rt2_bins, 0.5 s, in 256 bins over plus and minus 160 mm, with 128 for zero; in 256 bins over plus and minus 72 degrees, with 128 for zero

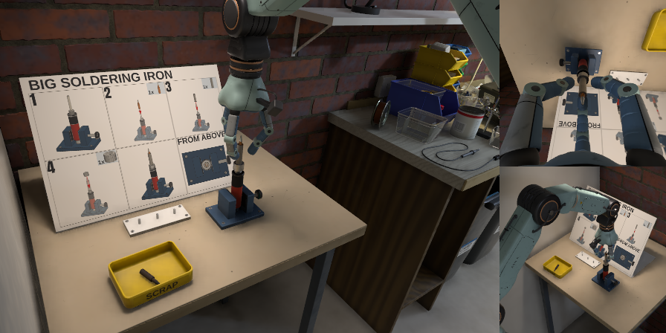R 551 60 165, -1 0 -100, 32 95 -1, 30, tips 0 -23 146, 20 12 147, -20 11 147. Base. Camera -31 351 491, 76 -42 -49, -43 -90 9

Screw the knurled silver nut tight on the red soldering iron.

0 128 128 116 129 128 200 200 128 128 128 128 128 128 128 128 128 128 128 128
